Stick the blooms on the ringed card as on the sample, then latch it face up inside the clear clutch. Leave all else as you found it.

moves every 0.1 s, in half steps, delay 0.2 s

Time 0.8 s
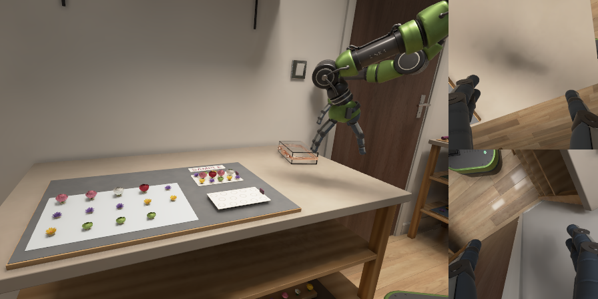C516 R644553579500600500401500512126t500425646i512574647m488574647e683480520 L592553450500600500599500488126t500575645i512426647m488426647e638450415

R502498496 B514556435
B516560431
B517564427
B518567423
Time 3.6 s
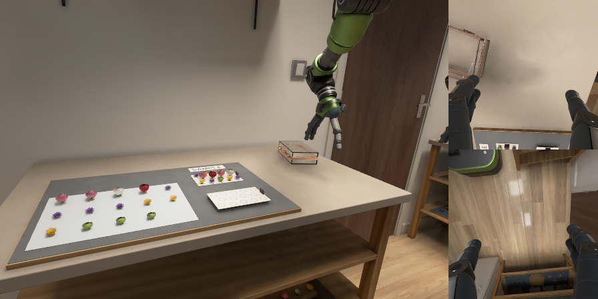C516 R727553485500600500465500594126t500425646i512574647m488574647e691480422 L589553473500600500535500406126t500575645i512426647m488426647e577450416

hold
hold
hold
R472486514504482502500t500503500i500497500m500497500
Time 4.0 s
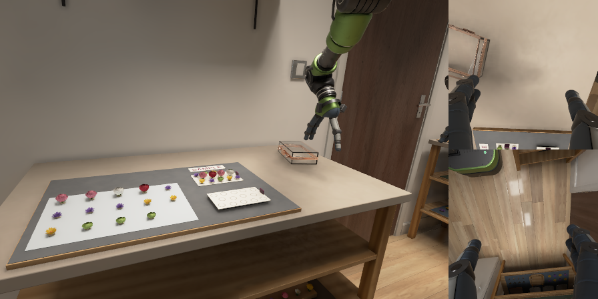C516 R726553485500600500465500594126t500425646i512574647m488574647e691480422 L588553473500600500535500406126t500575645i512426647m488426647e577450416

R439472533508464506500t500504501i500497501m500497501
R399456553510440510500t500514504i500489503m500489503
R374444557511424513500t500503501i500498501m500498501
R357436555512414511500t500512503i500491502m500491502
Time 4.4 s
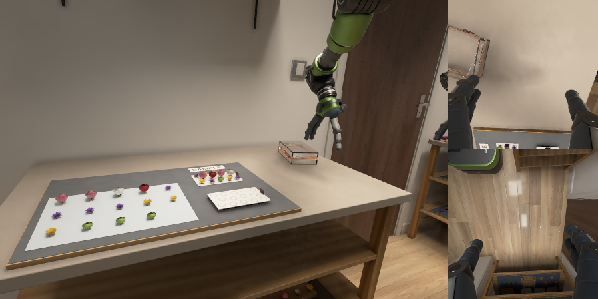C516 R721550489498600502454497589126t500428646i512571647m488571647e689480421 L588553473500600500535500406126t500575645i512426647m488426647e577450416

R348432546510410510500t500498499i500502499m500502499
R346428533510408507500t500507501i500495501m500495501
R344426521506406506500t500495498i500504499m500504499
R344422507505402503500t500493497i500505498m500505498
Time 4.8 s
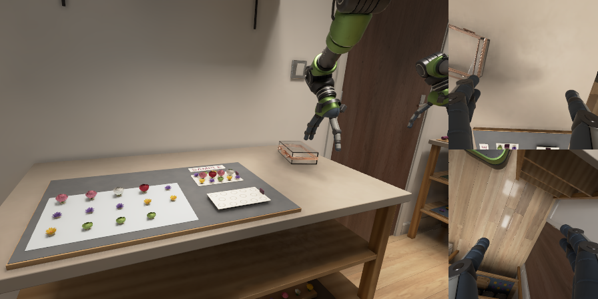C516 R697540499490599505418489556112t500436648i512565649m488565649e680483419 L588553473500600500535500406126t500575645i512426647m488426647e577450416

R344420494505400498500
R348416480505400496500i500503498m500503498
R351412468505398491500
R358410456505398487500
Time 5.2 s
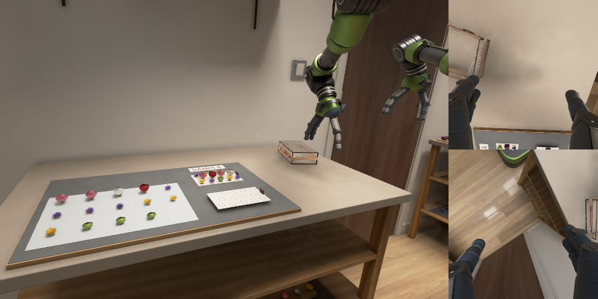C516 R671527501487599501401487502122t500430646i512569647m488569647e671485416 L588553473500600500535500406126t500575645i512426647m488426647e577450416

R368410450506402485500
R393424450506418485500
R422440459505436487500
R456464472502462492500
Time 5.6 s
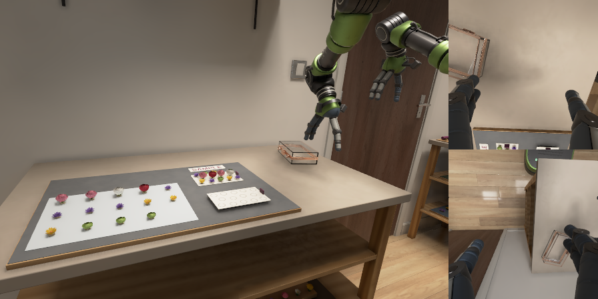C516 R647512494495600499416495447123t500429645i512570646m488570646e663487410 L588553473500600500535500406126t500575645i512426647m488426647e577450416

hold
hold
hold
hold
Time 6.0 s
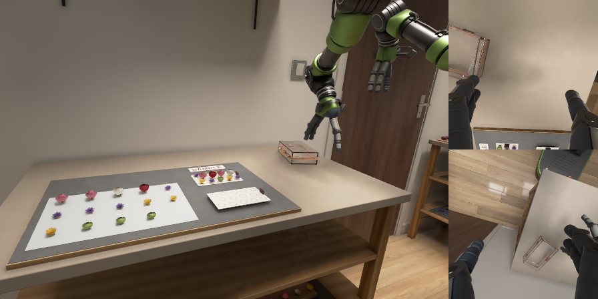C516 R639506490500600500429500429123t500429645i512570646m488570646e660487407 L588553473500600500535500406126t500575645i512426647m488426647e577450416

R499498497
hold
hold
R498496495
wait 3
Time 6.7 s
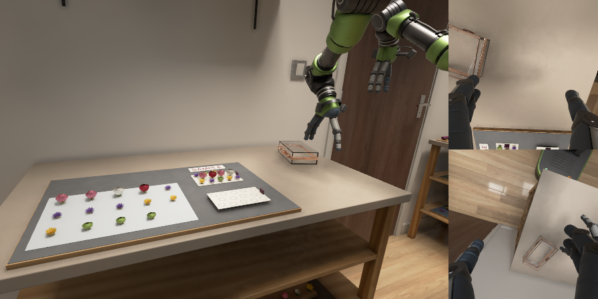C516 R639506490500600499429500429123t500429645i512570646m488570646e660487407 L588553473500600500535500406126t500575645i512426647m488426647e577450416

L467492503502488501500t500496500i500504500m500504500e480530482
L431488511504474505500t500488500i500512500m500512500e461540475
R497498496 L388486519507458508500t500488500i500512500m500512500e439538474
L361482523509448509500t500489500i500511500m500511500e426516485
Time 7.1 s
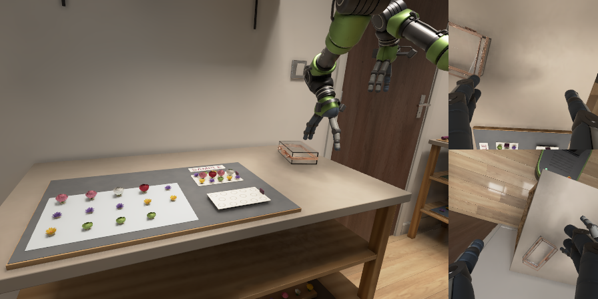C516 R640506490500600499429499429123t500429645i512570646m488570646e660487406 L586552474499600501538501407126t500573646i512428647m488428647e576451416

L344480521509442509500t500489500i500511500m500511500e420508489
L336478514507440508500t500489500i500511500m500511500e417504490
L336478505507438508500t500489500i500511500m500511500e418506483
L336476496506438510500t500489500i500511500m500511500e420506480
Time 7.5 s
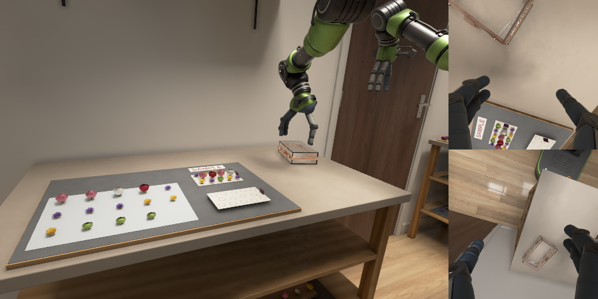C516 R639506490500600499429500429123t500429645i512570646m488570646e660487406 L563550479494600504563507423098t500558646i512443647m488443647e565456412

L338474486504438509500t500489500i500511500m500511500
L338472477505438507500t500500499i500501500m500501500
L339472466505440507500t500492499i500506499m500506499
L341472458503440506500t500497500i500503500m500503500
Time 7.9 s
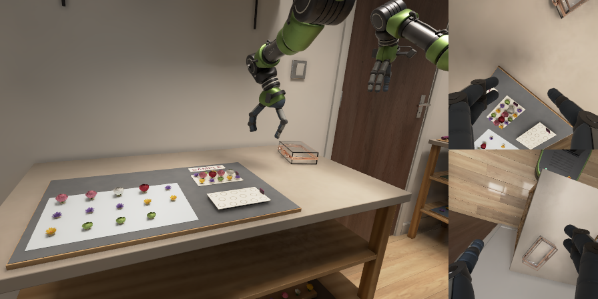C516 R639506490500600499429500429123t500429645i512570646m488570646e660487406 L535546479488599503586512450072t500545646i512456647m488456647e551458408

L344472448503440506500t500495500i500505500m500505500
L348470441504438505500t500493500i500506500m500506500
L351470432504438505500t500482497i500513498m500513498
L355468423503438504500t500496500i500503500m500503500
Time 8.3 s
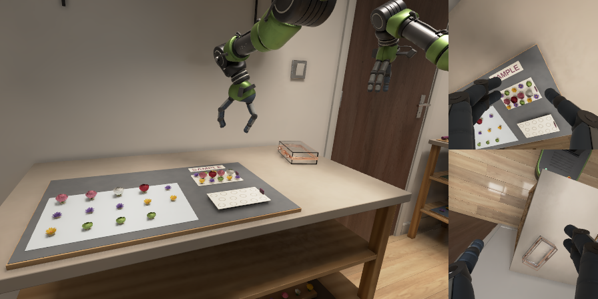C516 R639506490500600499429500429123t500429645i512570646m488570646e660487406 L507542472484599500597516484065t500542645i512459647m488459647e539460401

L359466416504438502500t500504500i500498500m500498500
L366466408504440502500i500494501m500494501
L372466400504440502500
L378466394502440501500
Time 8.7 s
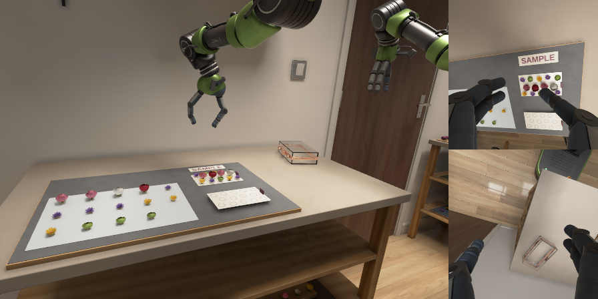C516 R639506490500600499429500429123t500429645i512570646m488570646e660487406 L482537460483599496596517520055t500536645i512464646m488464646e529463392

L381464387503438499500
L389464382504438500500
L397464375505438498500
L404462369505438498500
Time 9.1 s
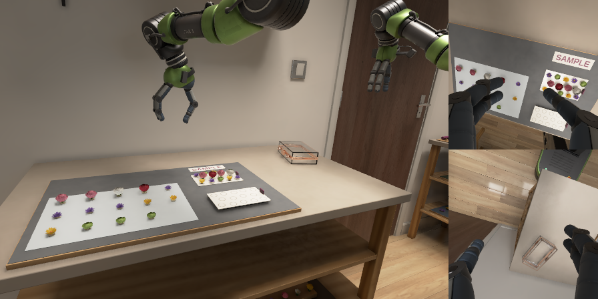C516 R639506490500600499429500429123t500429645i512570646m488570646e660487406 L461531442486599492583516553061t500540645i512462647m488462647e521466382

L410460363505438498500
L417460358505438498500
L425460356506438497500
L434458351506438497500
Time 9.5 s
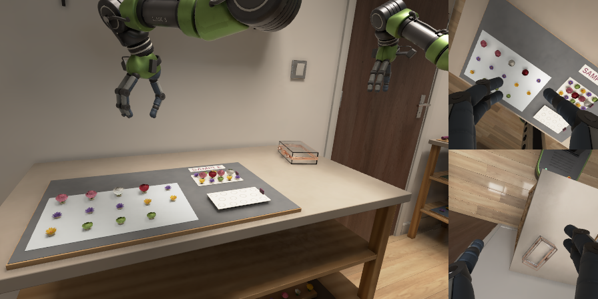C516 R639506490500600499429500429123t500429645i512570646m488570646e660487406 L444525420490599491559513580061t500540645i512462647m488462647e515468370

L445458348509438496500
L453458346509438496500
L460456345509440496500
L469456350509442496500
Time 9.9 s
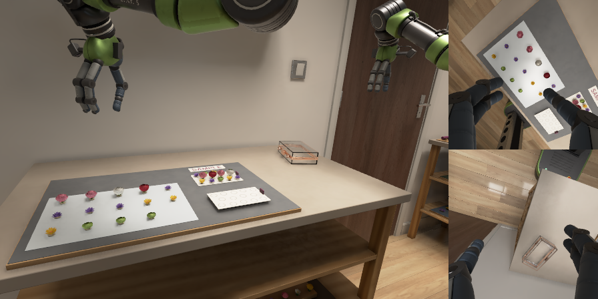C516 R639506490500600499429500429123t500429645i512570646m488570646e660487407 L432519395496600493526507596061t500540645i512462647m488462647e512471357

L479462369508450498500
L488470400508460498500
L494482440
L499490472
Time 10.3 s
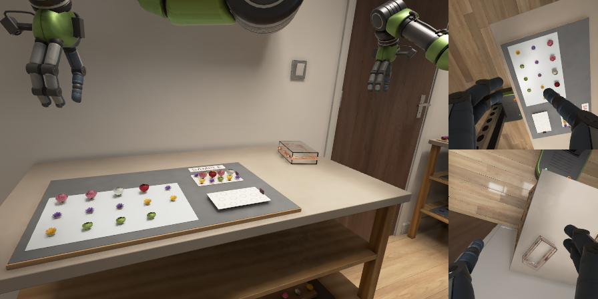C516 R639506489500600499429500429123t500429645i512570646m488570646e660487407 L427512371499600499494501600061t500540645i512461647m488461647e512473345

hold
hold
L503498499
hold
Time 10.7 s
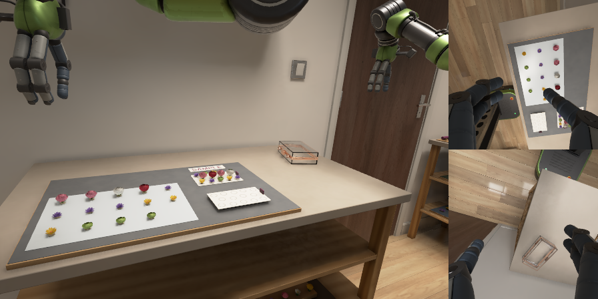C516 R639506490500600499429500429123t500429645i512570646m488570646e660487407 L426511366500600500487500599061t500540645i512461647m488461647e512473342

hold
L504498497
L506496497
hold
hold
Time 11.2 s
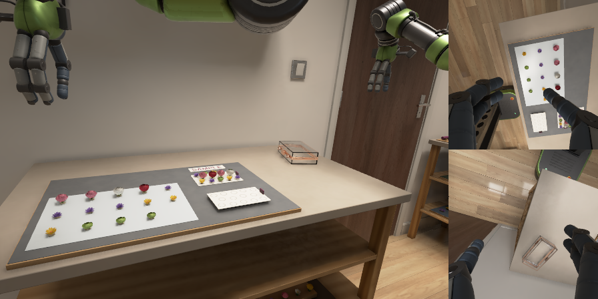C516 R639506490500600499429500429123t500429645i512570646m488570646e660487407 L426511366500600500487500599061t500540645i512461647m488461647e512473342

L504496497500498500500
hold
hold
L503498499
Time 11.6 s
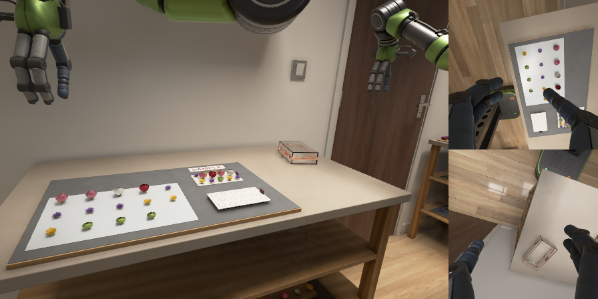C516 R639506490500600499429500429123t500429645i512570646m488570646e660487407 L426510366500600500487500599061t500540645i512461647m488461647e512474341

R503502499 L503500499
R503508499e500510500 L503508499e499510502
R503520499e500522500 L503520499e499522502
R504534497e500538500 L503534499e499536502
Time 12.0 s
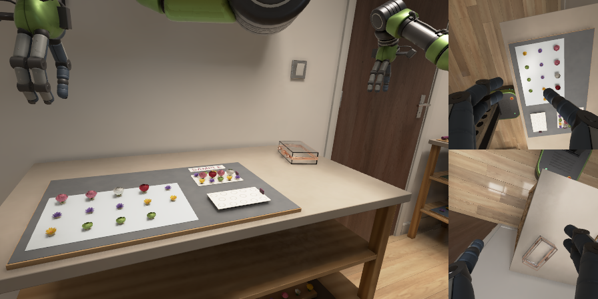C516 R639506490500600499429500429123t500429645i512570646m488570646e660487407 L426510366500600500486500599061t500540645i512461647m488461647e512474341

R503548499e500546500 L503546499e499546502
R503560499e502552496 L503558499e502552501
R503562499e502554496 L503558499e502554501
R504560497e501554498 L504558497e502554501
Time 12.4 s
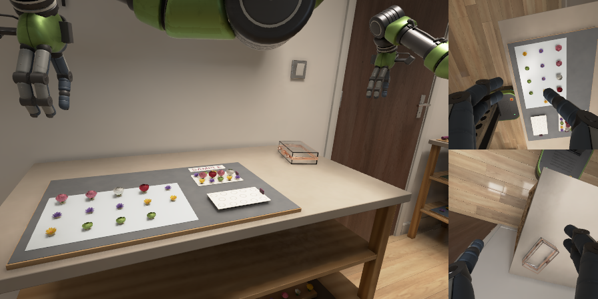C516 R639513490500600500429500429123t500429645i512570646m488570646e660492406 L426517366500600500486500599061t500540645i512461647m488461647e512479341

R504556497e500554500 L504554497e500554500
R503554499e500554500 L504552497e499554502
R503554499e499554502 L503552499e499554502
R503554499e499554502 L503552499e499554502
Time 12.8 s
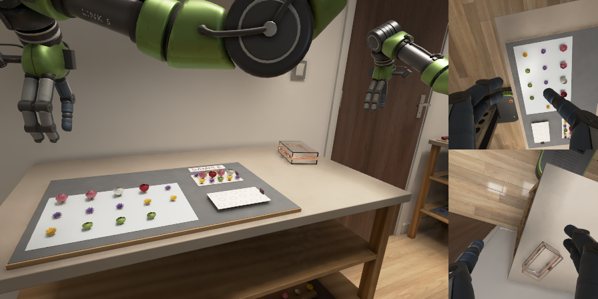C516 R639523490500600499429500429123t500429645i512570646m488570646e660501406 L426527366500600500486500599061t500540645i512461647m488461647e513488341

R503550499e499554502 L503550499e499554502
R503550499e499554502 L503548499e499554502
R503554499e500554500 L503552499e499554502
R503554499e500554500 L503552499e499554502
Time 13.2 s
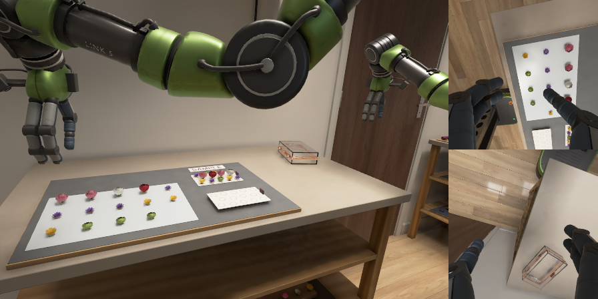C516 R639532490500600499429500429123t500429645i512570646m488570646e660511406 L426537366500600500486500599061t500540645i512461647m488461647e513497341

R503552499e500554500 L503550499e499552502
R503550499e499552502 L503550499e499552502
R503552499e500552500 L503550499e499552502
R503552499e500552500 L503550499e499552502
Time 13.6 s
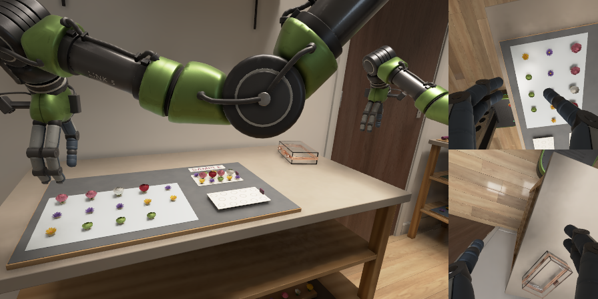C516 R639541490500600500429500429123t500429645i512570646m488570646e660520406 L426546366500600500486500599061t500540645i512461647m488461647e513506341

R503550499e500552500 L503548499e499552502
R503542499e498552504 L503542499e497550501
R503532499e497546505 L503530499e497544501
R501520498e498530504 L503518499
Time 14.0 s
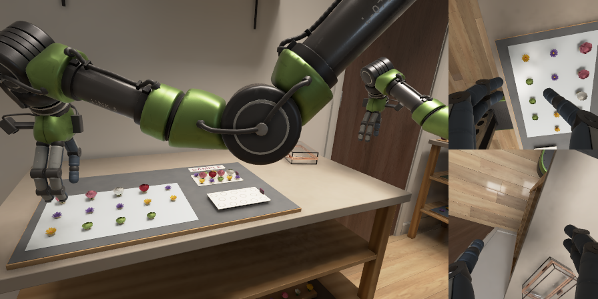C516 R639550490500600500429500429123t500429645i512570646m488570646e660529406 L426554366500600500486500599061t500540645i512461647m488461647e513515341

hold
hold
R504500497
hold
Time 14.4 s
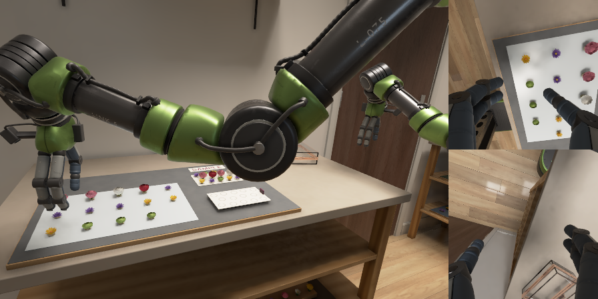C516 R639553490500600500429500429123t500429645i512570646m488570646e660535407 L426558366500600500487500599061t500540645i512461647m488461647e512521342

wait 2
L529504509500506500500t500494501i500506500m500506500
L557510521500512500500t500488501i500512500m500512500
L588518535500518500500t500488500i500512500m500512500
L604520542500520500500t500488500i500512500m500512500
L613524547500522500500t500496499i500503499m500503499
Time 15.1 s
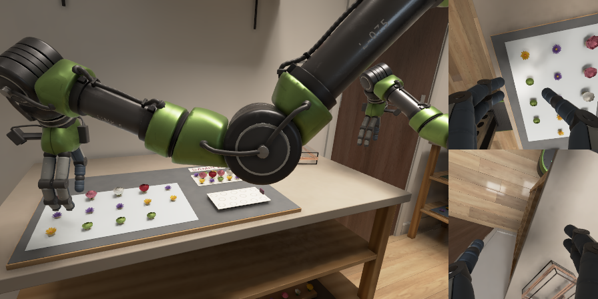C516 R639553490500600499429500429123t500429645i512570646m488570646e660535407 L430559367500600500489500599052t500535646i512466647m488466647e515523342

L618526547500524500500t500487496i500510497m500510497
L617526549500524500500t500498500i500502500m500502500
L614526545500524500500t500489497i500509498m500509498
L599520539500520500500t500502502i500500502m500500502
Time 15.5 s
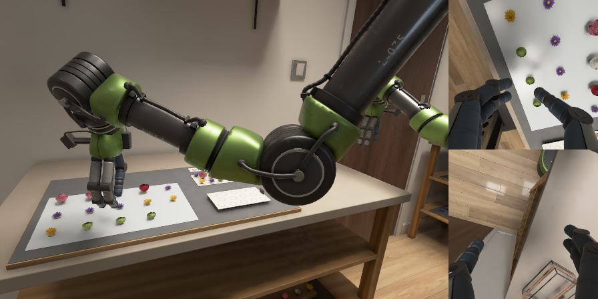C516 R639553490500600499429500429123t500429645i512570646m488570646e660535407 L447563375500600500502501600031t500524645i512476646m488476646e529531344

L579516531501516498500t500495499i500504499m500504499
L549508519t500488496i500510498m500510498
Lt500503501i500499501m500499501
hold
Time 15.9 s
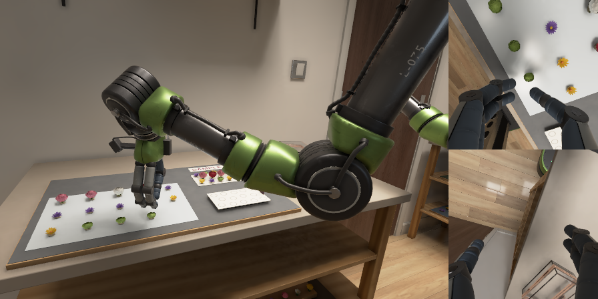C516 R639553490500600499429500429123t500429645i512570646m488570646e660535407 L465567382499600499514501599021t500519644i512480646m488480646e542537344

L503500499
hold
Li500499500m500499500
hold
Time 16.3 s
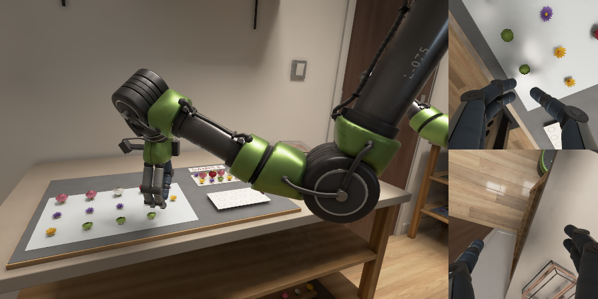C516 R639553490500600499429500429123t500429645i512570646m488570646e660535407 L467567383500600500516500599022t500520645i512481647m488481647e544537344

hold
L500498500
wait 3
L486514504
L471528507
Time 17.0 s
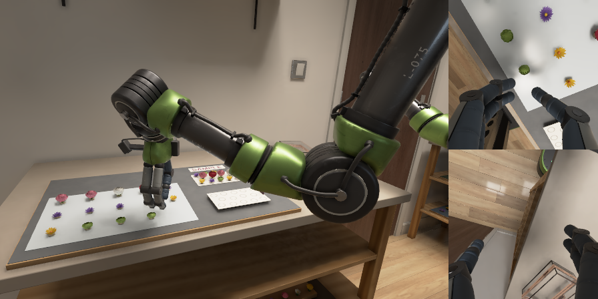C516 R639553490500600499429500429123t500429645i512570646m488570646e660535407 L467567383500600500516500599024t500521645i512480647m488480647e544537344

L468540508
L478542504
L488538501
L496528498
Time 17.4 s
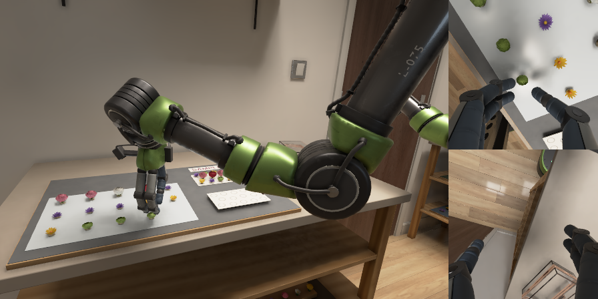C516 R639553490500600499429500429123t500429645i512570646m488570646e660535407 L463572385500600500516500599024t500521645i512480647m488480647e541536345

L501520498
L503516499
hold
hold
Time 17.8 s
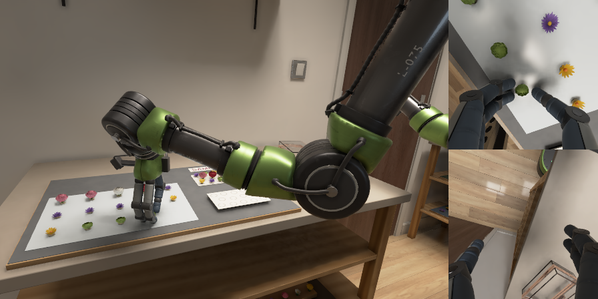C516 R639553490500600499429500429123t500429645i512570646m488570646e660535407 L462577385500600500516500599024t500521645i512480647m488480647e541536345

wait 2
L503504499t500497500i500504500m500504500
L503498499t500496500
L503496499i500505500m500505500
Lt500496500i500505500m500505500
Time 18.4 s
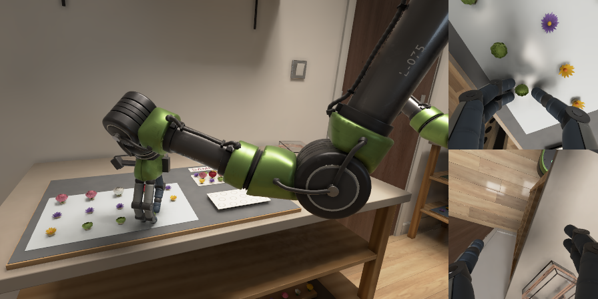C516 R639554490500600499429500429123t500429645i512570646m488570646e660535407 L462577385500600500516500599024t500521645i512480646m488480646e541536345

Lt500496500i500505500m500504500
Lt500496500i500499500m500505500
Lt500501500i500499500m500505500
Lt500499500i500502500m500501500
